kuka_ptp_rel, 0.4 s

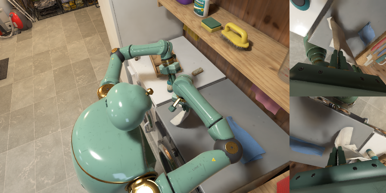R joints 107 1 -77 99 131 -123 105, 415 74 1056, 18 6 -98, -57 82 -5, 5. L joints 95 70 -69 113 145 -100 -75, 443 256 1053, 4 -49 -87, 47 -76 45, 5. Torso joints 277. Base. Camera 88 -383 1831, 17 62 -77, 92 -38 -10

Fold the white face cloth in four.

R: PTP_REL {A1 -0.34, A2 1.04, A3 6.78, A4 5.05, A5 3.16, A6 -6.33, A7 -15.99}
R: GRIP(7.0)
L: PTP_REL {A1 2.28, A2 7.77, A3 1.61, A4 4.31, A5 5.42, A6 4.26, A7 11.63}
L: GRIP(6.8)
SET_torso({t1 -0.9})
